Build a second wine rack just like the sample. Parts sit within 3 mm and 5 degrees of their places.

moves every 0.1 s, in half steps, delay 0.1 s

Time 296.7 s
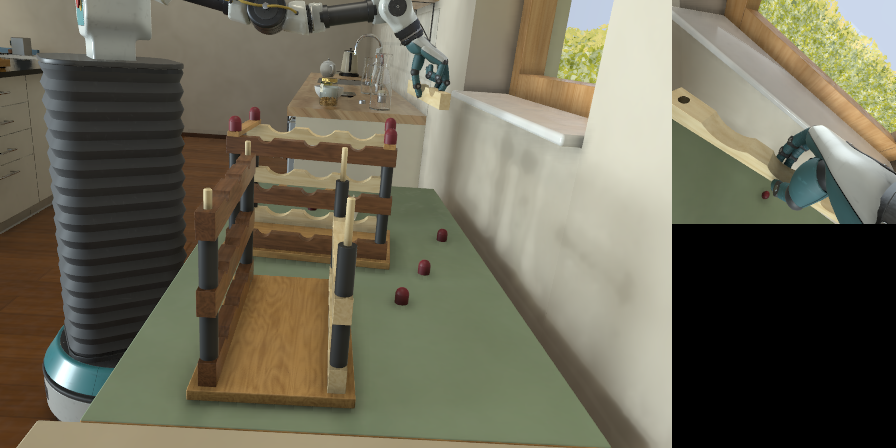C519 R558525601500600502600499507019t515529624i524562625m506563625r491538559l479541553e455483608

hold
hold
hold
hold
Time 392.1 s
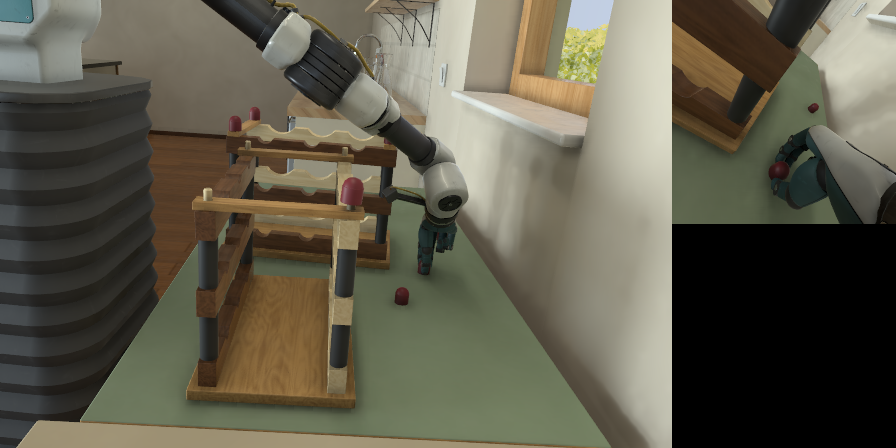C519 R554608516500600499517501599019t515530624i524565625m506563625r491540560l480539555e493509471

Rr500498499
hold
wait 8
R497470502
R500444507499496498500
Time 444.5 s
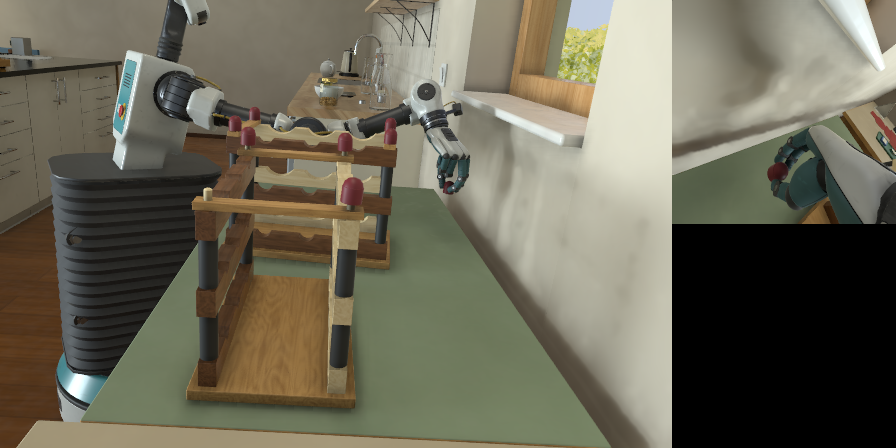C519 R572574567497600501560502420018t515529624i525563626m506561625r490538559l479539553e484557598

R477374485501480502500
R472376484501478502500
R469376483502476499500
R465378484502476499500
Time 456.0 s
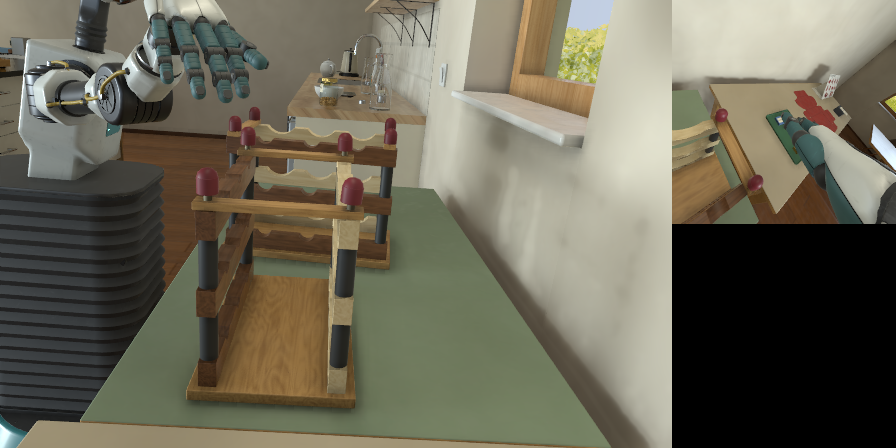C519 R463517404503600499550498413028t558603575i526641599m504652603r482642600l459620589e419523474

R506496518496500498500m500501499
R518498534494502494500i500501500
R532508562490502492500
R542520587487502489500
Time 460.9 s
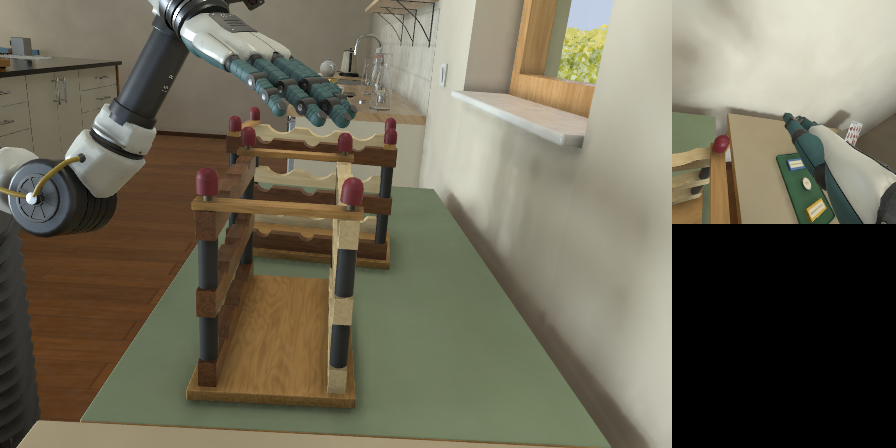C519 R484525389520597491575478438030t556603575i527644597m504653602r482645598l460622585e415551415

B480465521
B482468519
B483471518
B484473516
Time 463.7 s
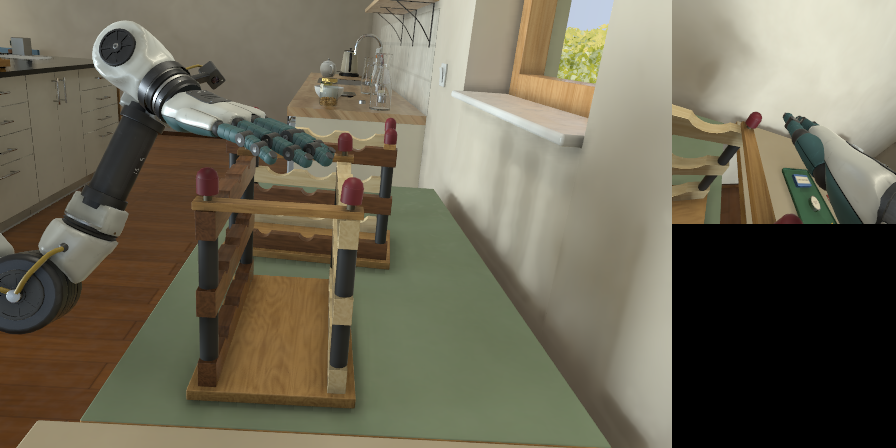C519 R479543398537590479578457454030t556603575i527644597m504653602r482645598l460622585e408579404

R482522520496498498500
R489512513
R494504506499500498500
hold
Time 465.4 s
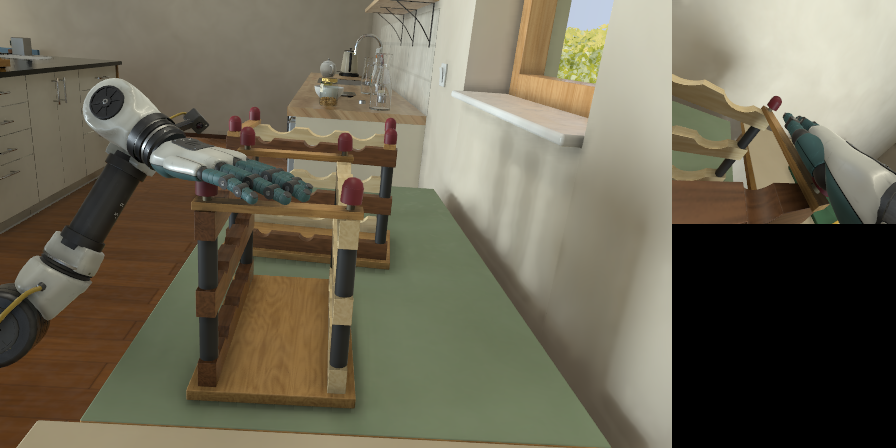C519 R476556403542588477576452457030t556603575i527644597m504653602r482645598l460622585e398591404

R502526499
R502526499
R502524499
R503528501
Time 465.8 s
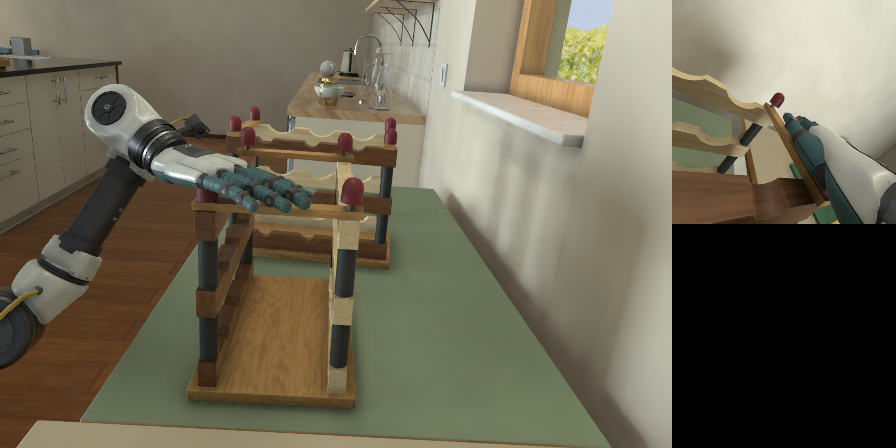C519 R476557403542588477577452457030t556603575i527644597m504653602r482645598l460622585e397592403

R503530501
R503532501
R504534500
R504534500
hold
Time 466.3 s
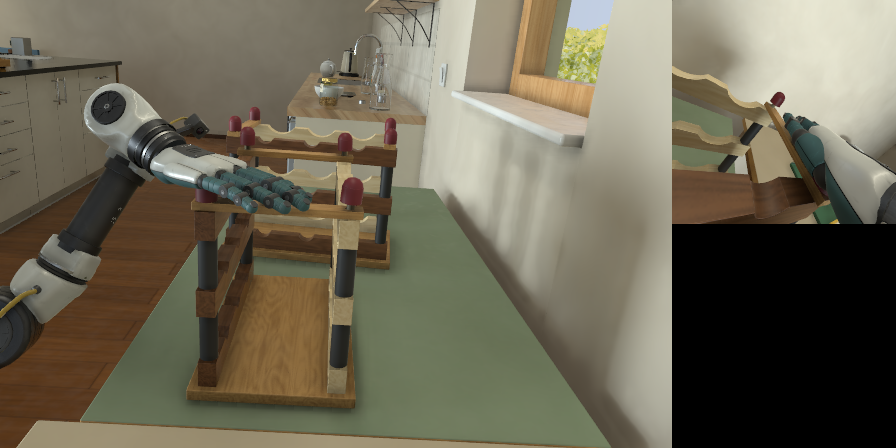C519 R475558403541588477577453457030t556603575i527644597m504653602r482645598l460622585e397592403

hold
hold
R501496502499500498500
R501490502
R501472502500500496500
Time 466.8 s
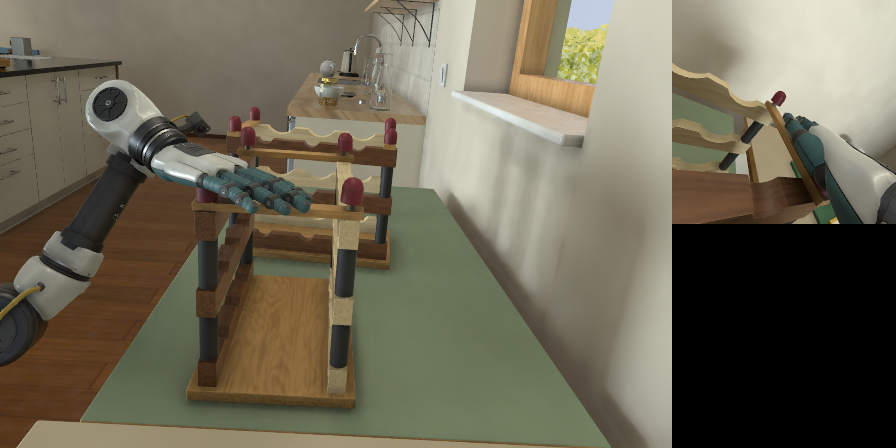C519 R475557403538590478578456456030t556603575i527644597m504653602r482645598l460622585e398591404

R495454508500498496500
R494440536502486499500
R497444569502472503500
R499456592501462506500
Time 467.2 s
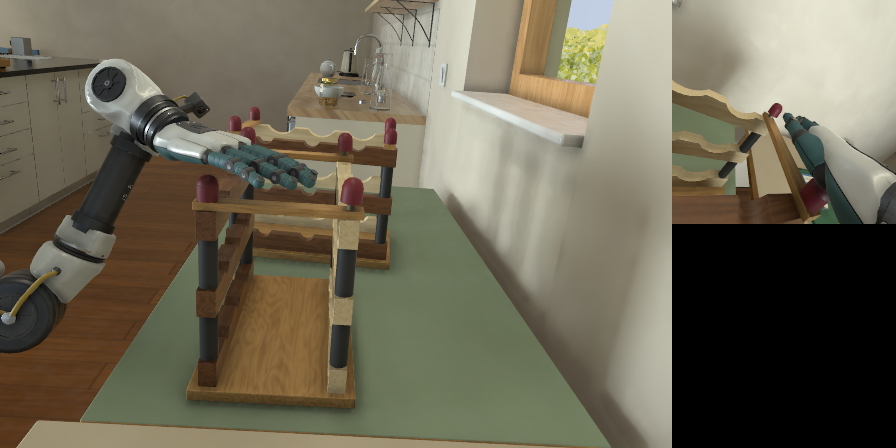C519 R476550407540589480580455461030t556603575i527644597m504653602r482645598l460622585e402587408

R500466598501458506500
R499474596501458506500
R497476597502458503500
R495478601502458503500
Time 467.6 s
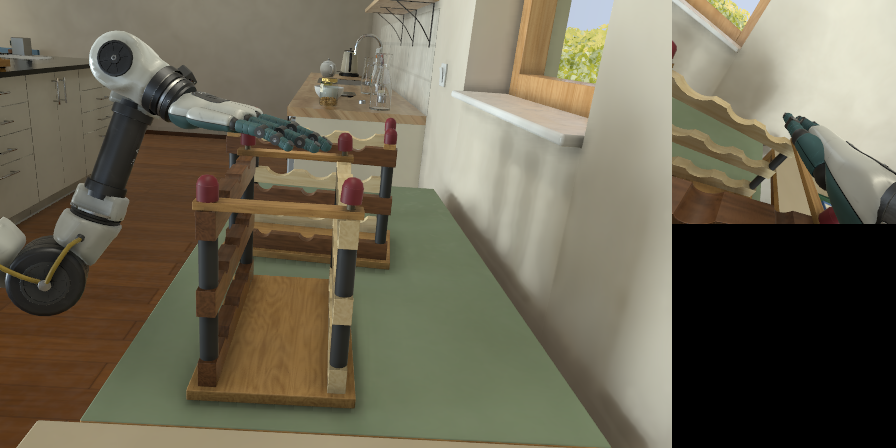C519 R476544426540591492590459484030t556603575i527644597m504653602r482645598l460622585e404582423

R493482602502458503500
R493484602501458502500
R492488600503458501500
R491488603503458498500
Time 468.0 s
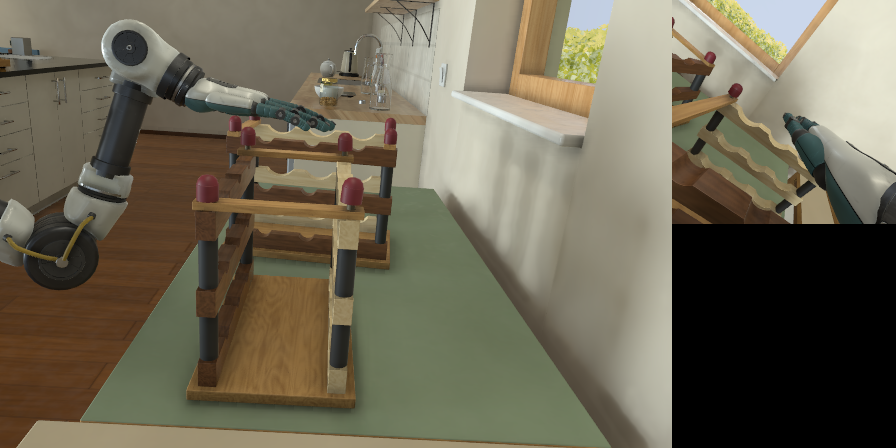C519 R475541446539592503592461509030t556603575i527644597m504653602r482645598l460622585e403578435

R489492602503460498500
R485494604502460496500
R484498602504458495500
R482504604504458495500
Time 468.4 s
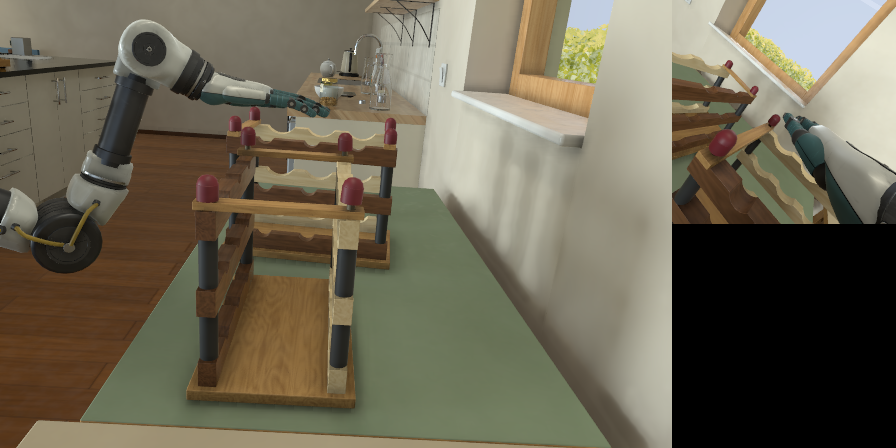C519 R474540466537591515585460533030t556603575i527644597m504653602r482645598l460622585e400575444

R481512602504458495500
R480518596503462493500
R481524586503466493500
R483528569503472493500
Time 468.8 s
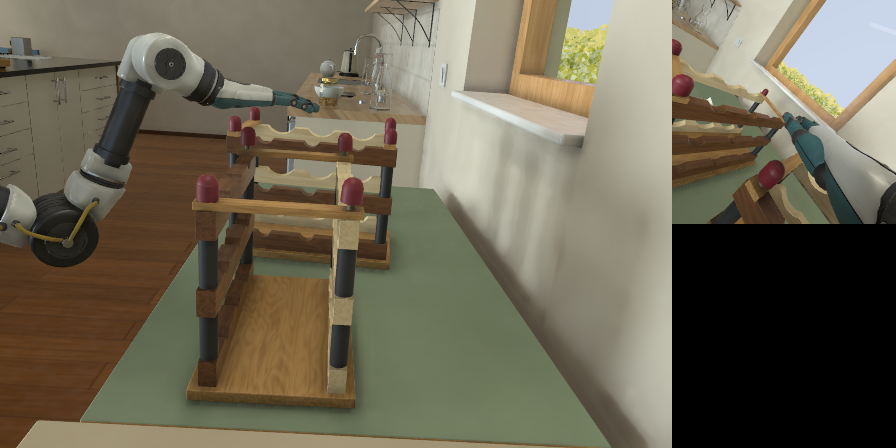C519 R470543486535590526572456554030t556603575i527644597m504653602r482645598l460622585e395575450

R487528552504478495500
R492522533503486498500
R495512519502492499500
hold
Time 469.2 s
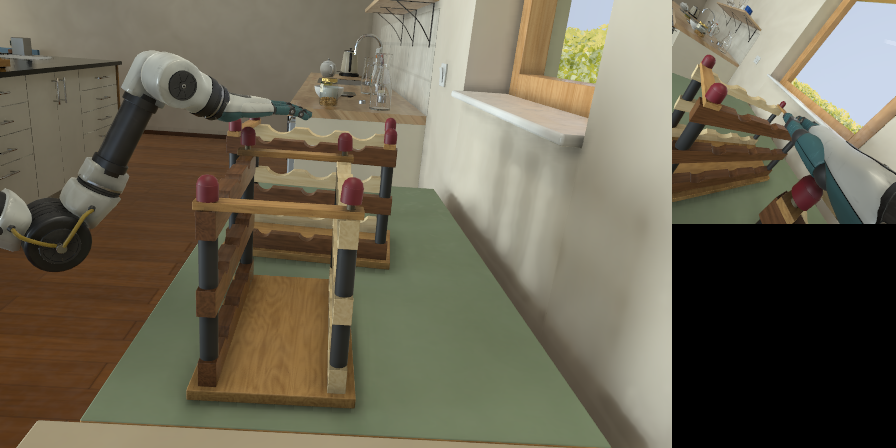C519 R469548495533588533563453562030t556603575i527644597m504653602r482645598l460622585e391578452

hold
R496496500
hold
hold
hold
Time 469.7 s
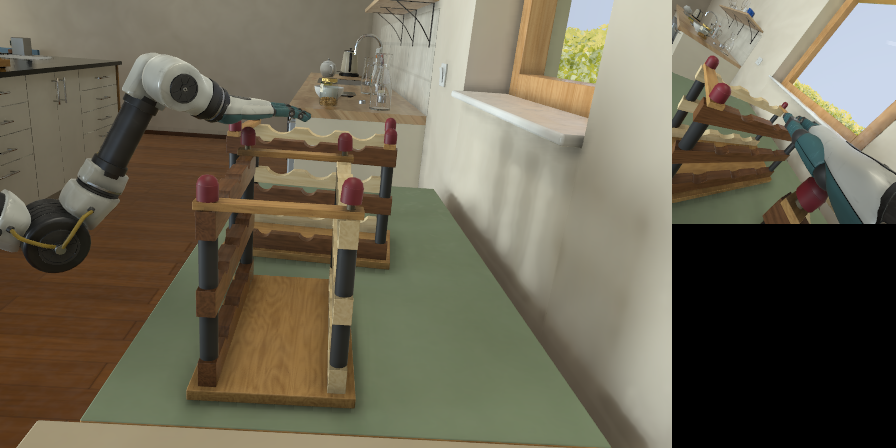C519 R468549496533588533563453562030t556603575i527644597m504653602r482645598l460622585e391579452

R497502499
R496514500502500499500
R496524500503498501500
R496526500503498501500
R497522499
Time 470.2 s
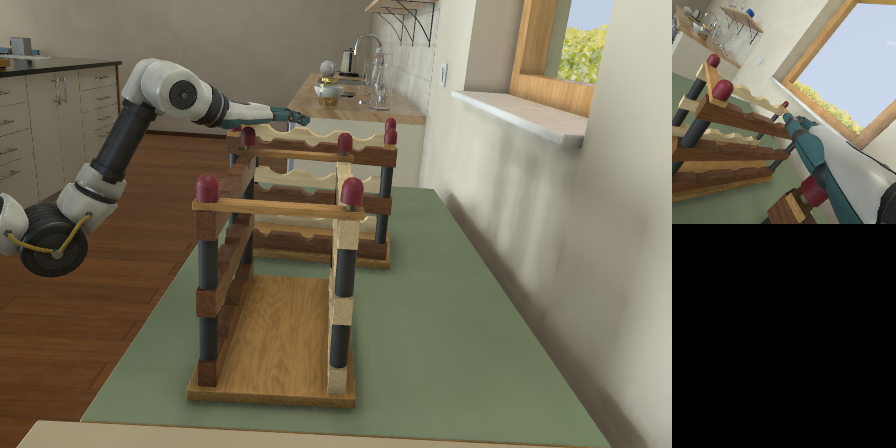C519 R468552496533588534562453562030t556603575i527644597m504653602r482645598l460622585e389581451

R497516502
R497514502
R499516503
R499520503
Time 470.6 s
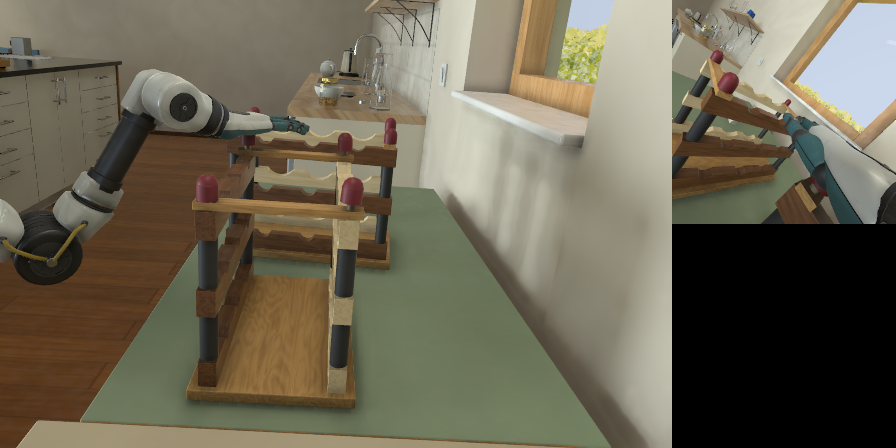C519 R468555496533588535562452562030t556603575i527644597m504653602r482645598l460622585e388583450

R502524503
R502528503
R502532503
R502536503
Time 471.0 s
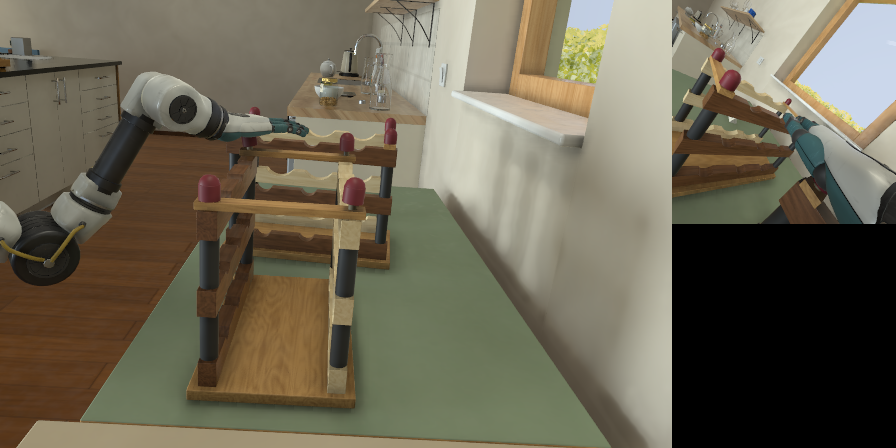C519 R468556496534588534562452562030t556603575i527644597m504653602r482645598l460622585e388584450

R502538503
R503540505
R503540505
R503542505
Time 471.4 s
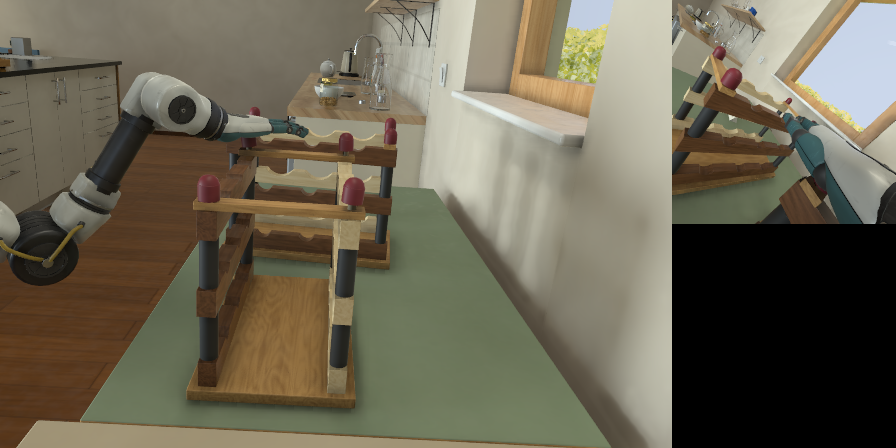C519 R468556496534588533562453563030t556603575i527644597m504653602r482645598l460622585e388584450

hold
R506542506
R506542506
hold
hold
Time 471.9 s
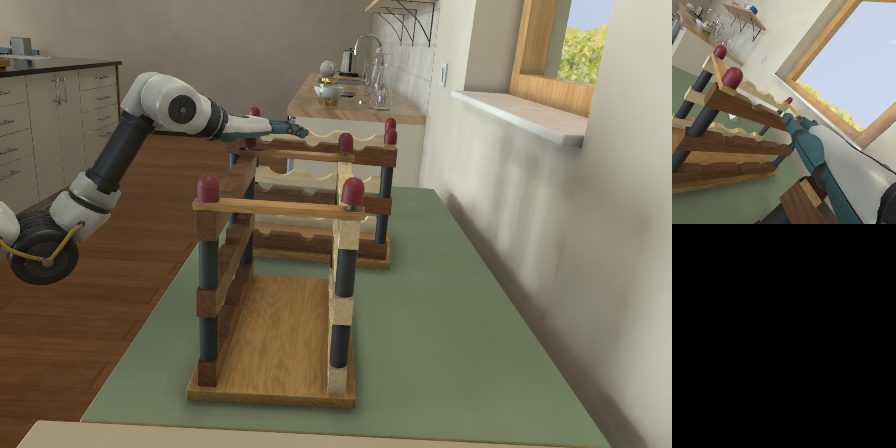C519 R468557496533588532562453563030t556603575i527644597m504653602r482645598l460622585e388584450

hold
R509534507
R510538508
R506540510
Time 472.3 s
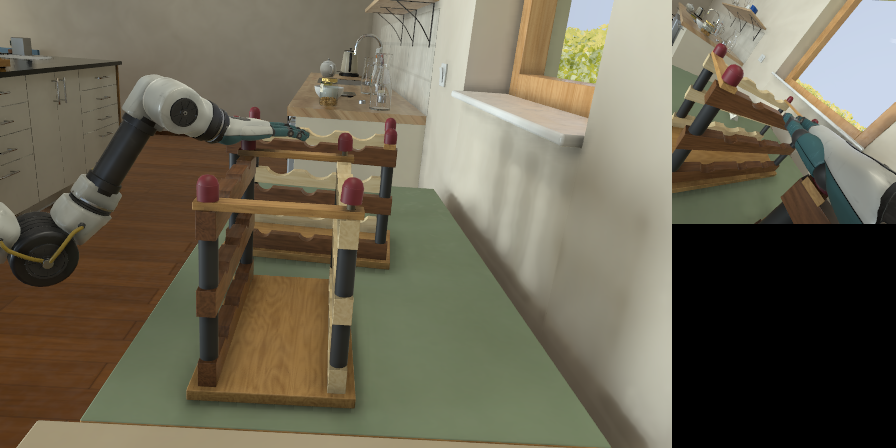C519 R468558496533589533562454563030t556603575i527644597m504653602r482645598l460622585e388584450

R500542512
R495542512
R494544510
R496546505
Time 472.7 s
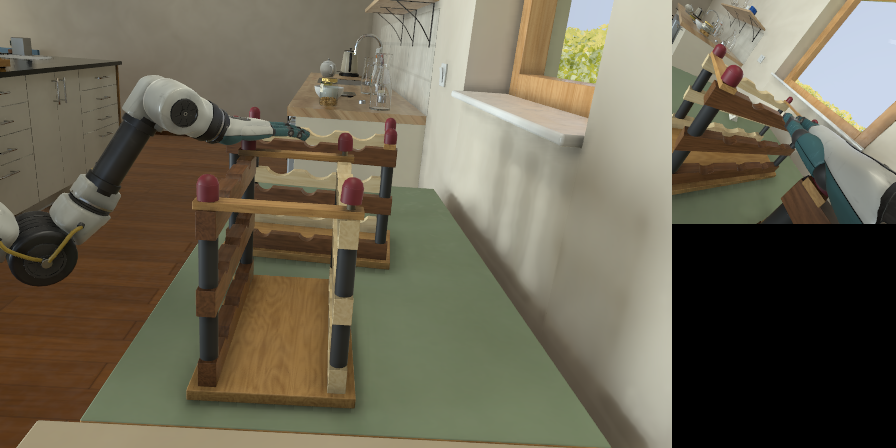C519 R468558496533588533562453563030t556603575i527644597m504653602r482645598l460622585e387584450

R497546502
R502546499
R505546497
R510546497
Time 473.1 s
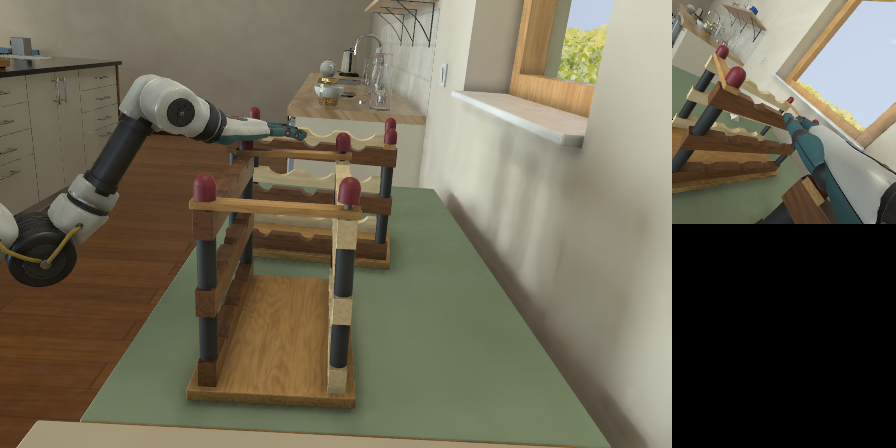C519 R467558496533589533562454563030t556603575i527644597m504653602r482645598l460622585e387585450

R513546499
R515546502
R515544505
R512544509
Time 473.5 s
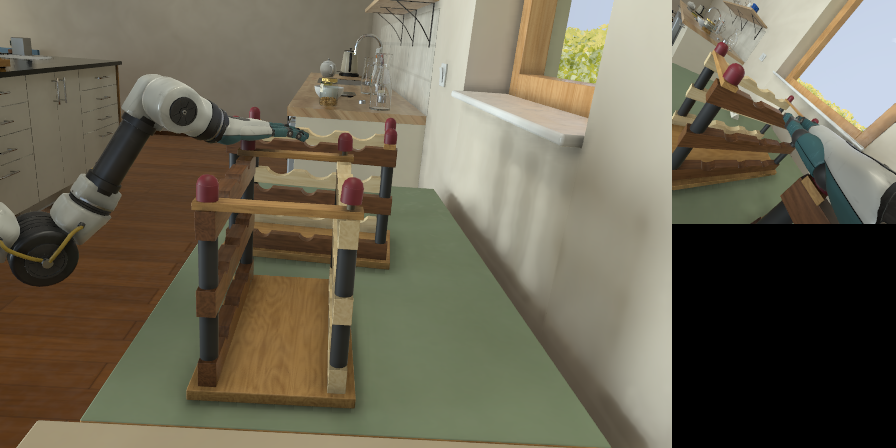C519 R468558495533589531562455564030t556603575i527644597m504653602r482645598l460622585e388584450

R509544511
R503546510
R499546505
R499548505
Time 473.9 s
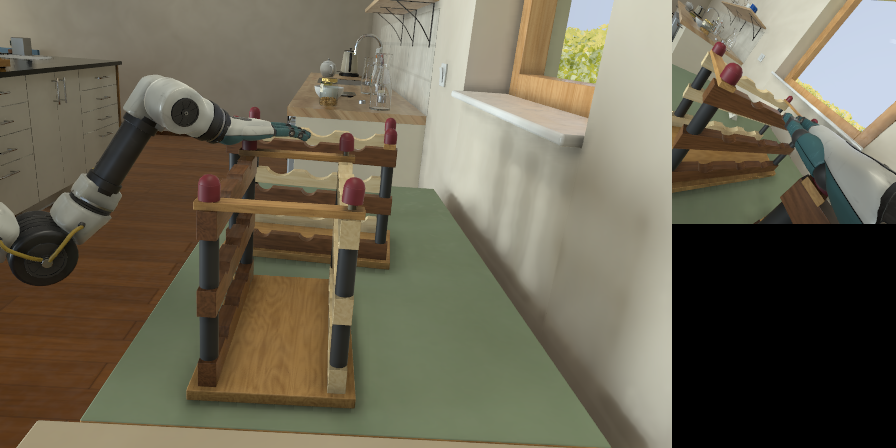C519 R469558496534588532562453563030t556603575i527644597m504653602r482645598l460622585e388584450

hold
hold
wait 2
R504522502504500500500
R503498501502500499500
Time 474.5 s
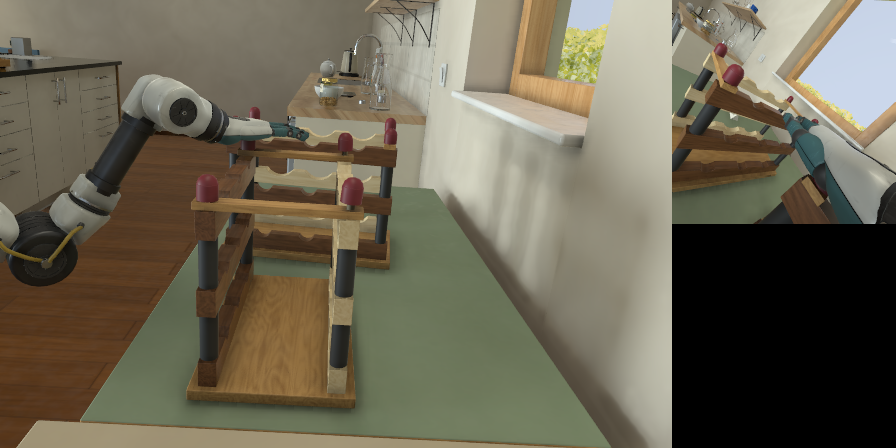C519 R468558496533589532562454563030t556603575i527644597m504653602r482645598l460622585e388584450

R501478502
R505458504
R528442509503494498500
R559440514501488497500
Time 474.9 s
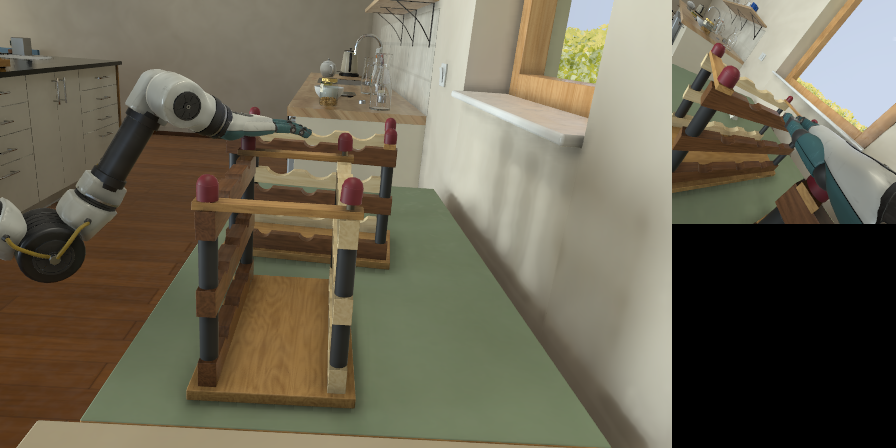C519 R469555496533589532562455564030t556603575i527644597m504653602r482645598l460622585e389582451

R590458514499482498500
R605476512500480500500
R608490506501480502500
R602498500503482501500
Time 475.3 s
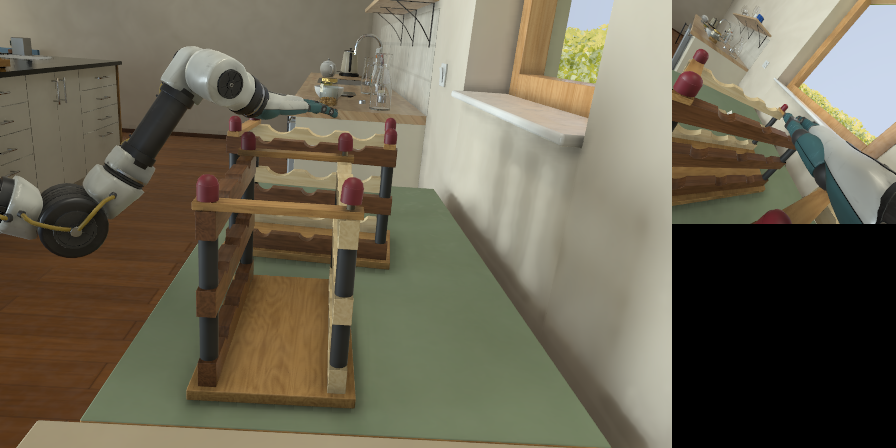C519 R484547499529589534555455570030t556603575i527644597m504653602r482645598l460622585e403568446

R587504495503484498500
R574508491503486498500
R553510492503488498500
R535510493503492498500
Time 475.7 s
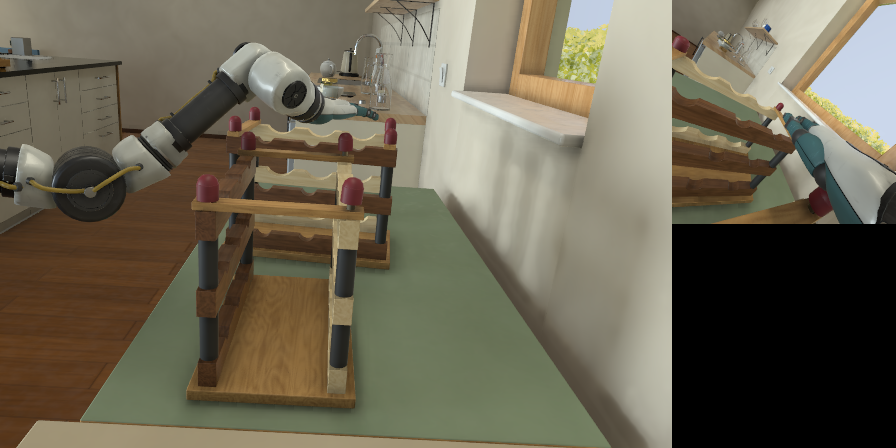C519 R502547498525589539547454575030t556603575i527644597m504653602r482645598l460622585e413551440

R519508496
R508504498502498499500
hold
hold
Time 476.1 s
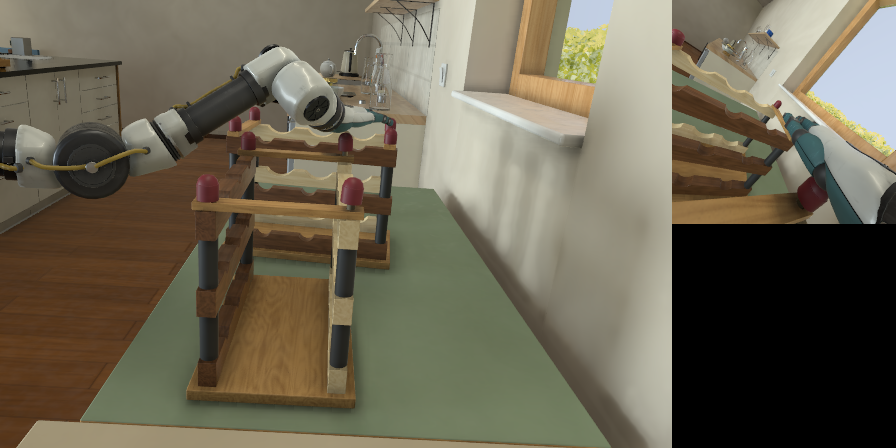C519 R508549497523588541544453576030t556603575i527644597m504653602r482645598l460622585e415543438

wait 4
R496498500
R495500499
hold
hold
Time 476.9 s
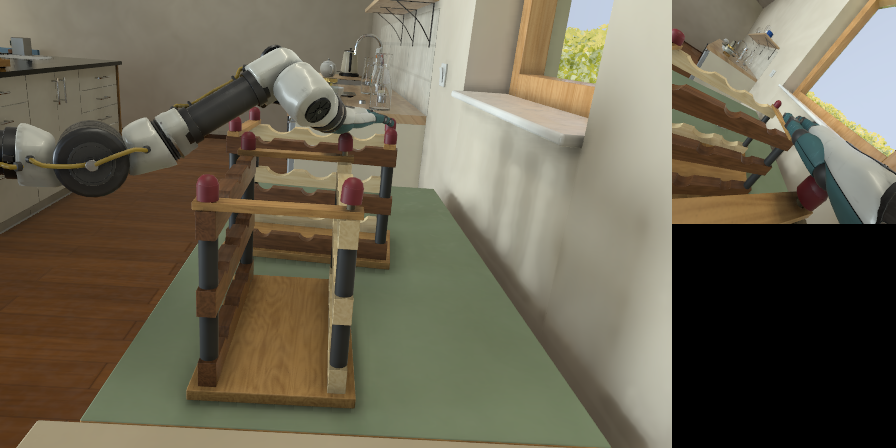C519 R508549497523588541544453576030t556603575i527644597m504653602r482645598l460622585e415543438

hold
R496498500
R494506501
R491516501501500502500
R491524501502500503500
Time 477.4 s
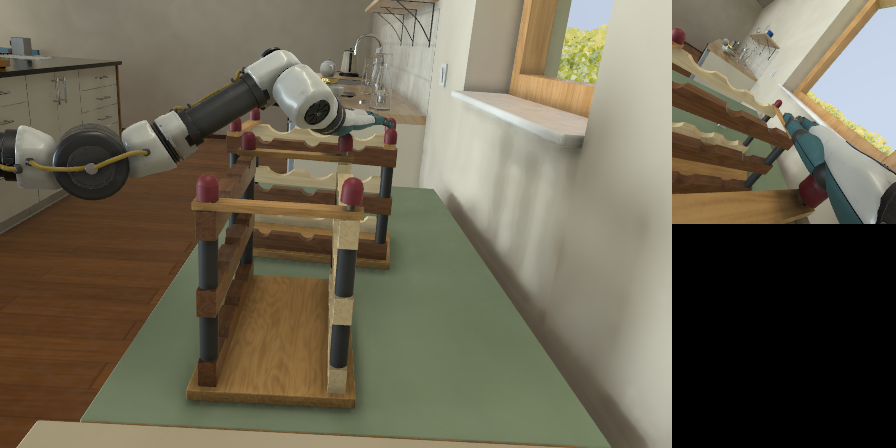C519 R508551497523588541544453576030t556603575i527644597m504653602r482645598l460622585e415544438

R493526500
R495520499503500501500
R496516500
R496518500
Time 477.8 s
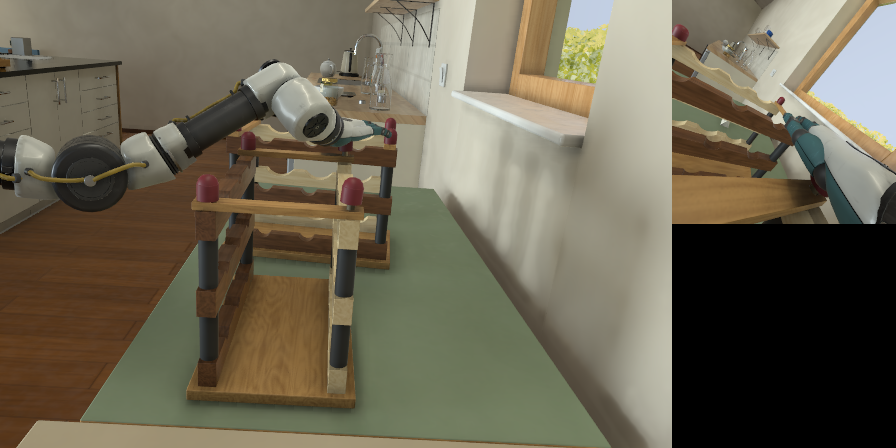C519 R507555497522588543544452576030t556603575i527644597m504653602r482645598l460622585e415548437

R497522502
R498524501
R498530501
R499536503
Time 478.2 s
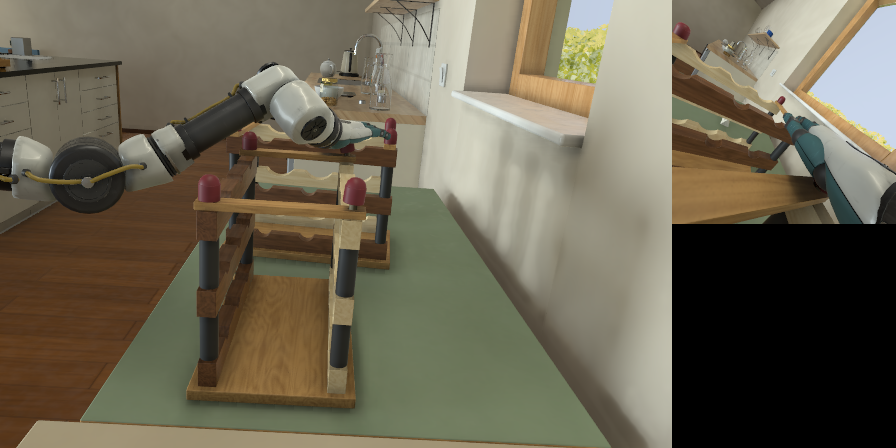C519 R507556497523588542544452576030t556603575i527644597m504653602r482645598l460622585e414549437

R499540503
R499544503
R499546503
R500550504503498505500
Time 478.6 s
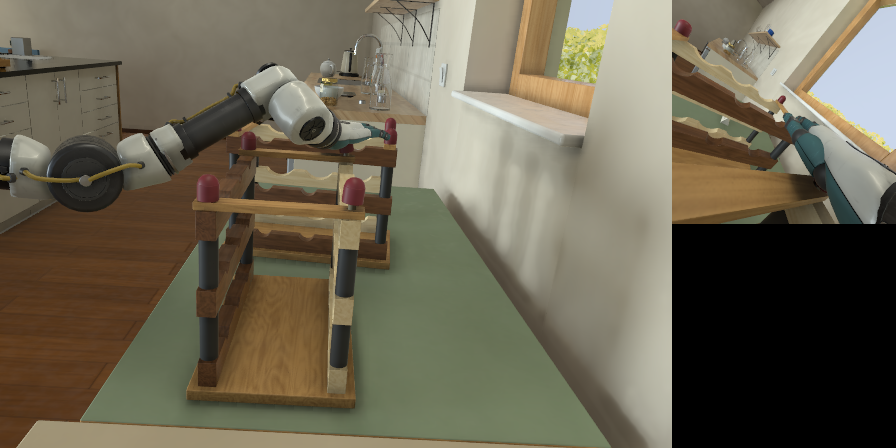C519 R507556496524588541544452576030t556603575i527644597m504653602r482645598l460622585e414549437

hold
R500552504
hold
hold
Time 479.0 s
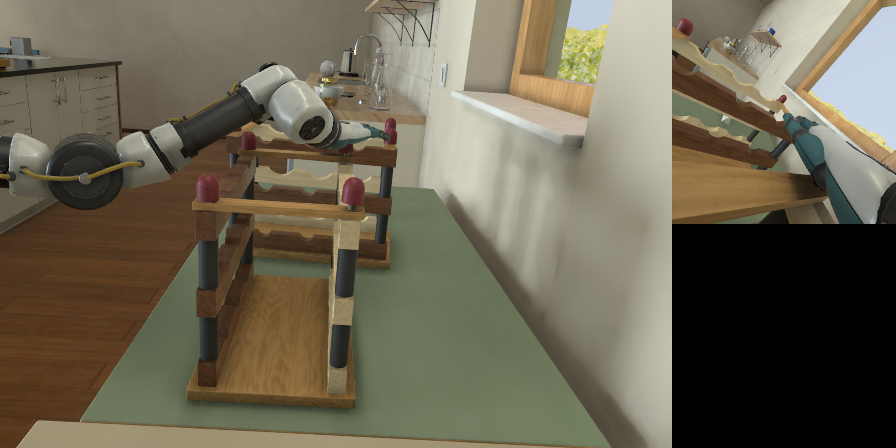C519 R507556496524588540544453577030t556603575i527644597m504653602r482645598l460622585e414548437

R503552505
hold
hold
hold
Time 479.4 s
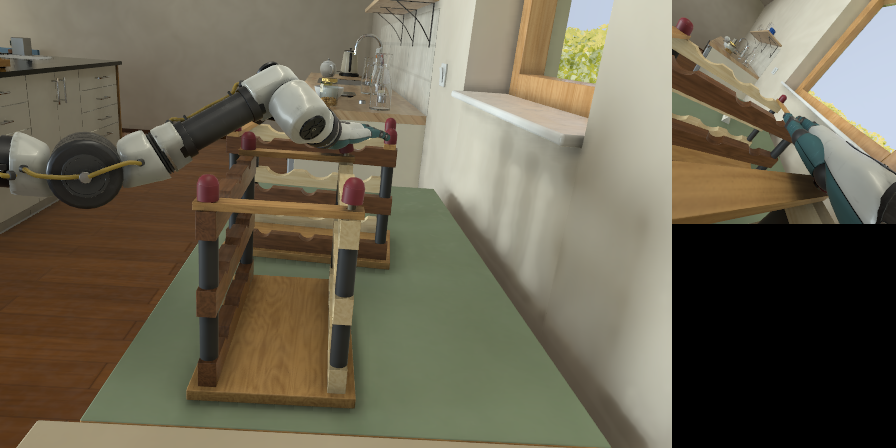C519 R507556496524588540544453577030t556603575i527644597m504653602r482645598l460622585e414548437

R500552504
R501552506
R507554508
R508554509
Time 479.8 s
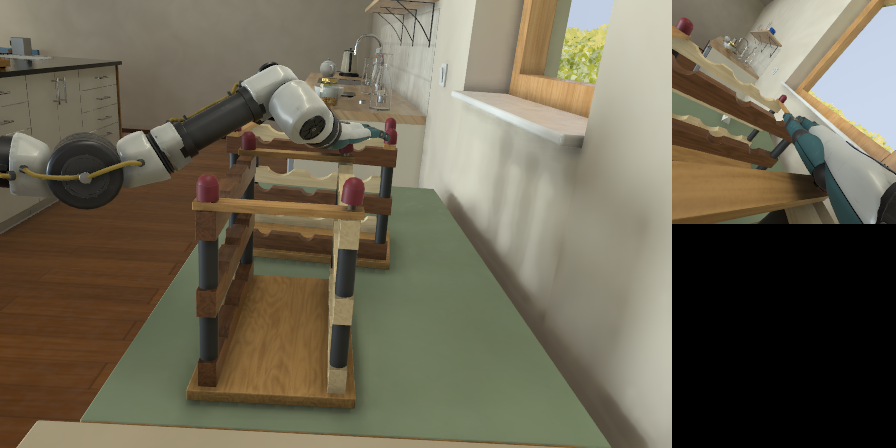C519 R507556496524588540544453577030t556603575i527644597m504653602r482645598l460622585e414548437

R504556511
R498556513
R493558511
R491558508
